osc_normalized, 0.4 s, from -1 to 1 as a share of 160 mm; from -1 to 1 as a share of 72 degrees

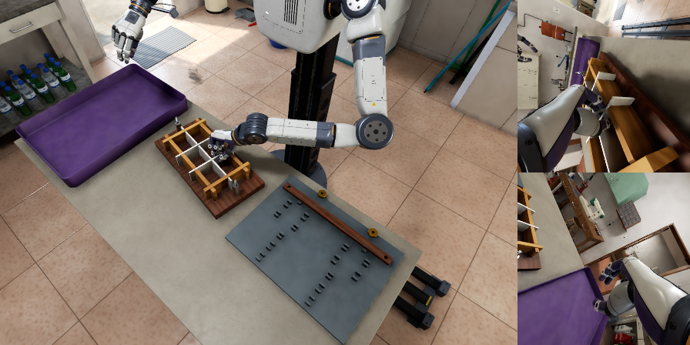R 485 -365 286, 45 -15 -88, 79 53 31, 37, tips 15 21 124, 24 72 125, 6 73 125, -10 40 66, -21 39 60. L 485 29 70, 49 -13 -86, 24 97 -1, 0, tips 15 -38 124, 24 -54 125, 6 -53 126, -10 -42 56, -22 -42 51. Base. Camera 907 588 905, -44 -40 -80, -66 75 -1

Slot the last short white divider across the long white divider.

[0.000, 0.000, 0.000, 0.000, 0.000, 0.000, 0.22, 0.000, 0.000, 0.000, 0.000, 0.000, 0.000, 0.000, 0.000, 0.000, 0.000, 0.000, 0.000, 0.000, 0.000, 0.000, 0.001, -0.002, 0.003, 0.000, 0.000, 0.000, 0.95, -0.008, 0.093, 0.028, 0.005, -0.043, 0.011, 0.004, -0.052, 0.018, 0.000, 0.000, 0.000, 0.000, 0.000, 0.000, 0.000, 0.000, 0.000]
